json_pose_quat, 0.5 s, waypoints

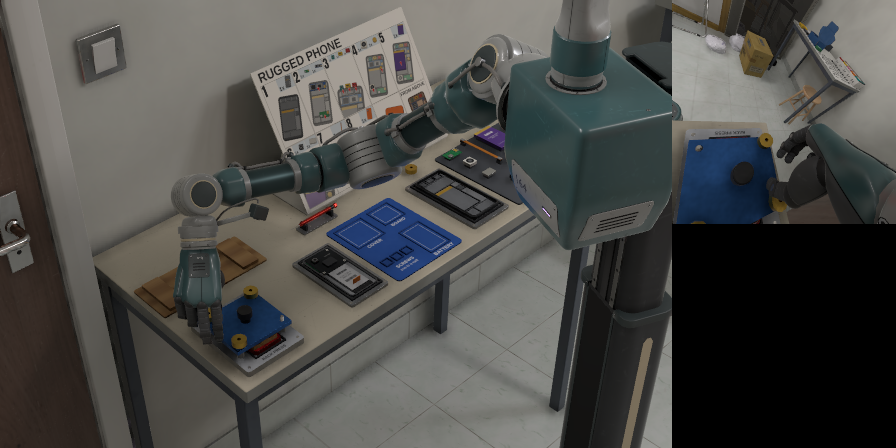R 547 -222 56, -1 -1 -100, 29 96 -1, 31, tips 20 24 125, 23 70 126, 6 71 125, -10 40 66, -22 40 59. Base. Camera 743 1048 1205, -25 -76 -60, -94 33 -2
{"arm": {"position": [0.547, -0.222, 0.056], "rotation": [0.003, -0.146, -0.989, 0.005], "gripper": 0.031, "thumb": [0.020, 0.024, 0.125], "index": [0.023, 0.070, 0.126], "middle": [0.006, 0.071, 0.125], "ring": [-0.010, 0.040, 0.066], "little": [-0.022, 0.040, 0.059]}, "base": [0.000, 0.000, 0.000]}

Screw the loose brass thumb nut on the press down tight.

{"arm": {"position": [0.566, -0.235, 0.056], "rotation": [0.001, -0.145, -0.989, 0.004], "gripper": 0.029, "thumb": [0.012, 0.026, 0.124], "ring": [-0.010, 0.040, 0.065]}, "base": [0.000, 0.000, 0.001]}
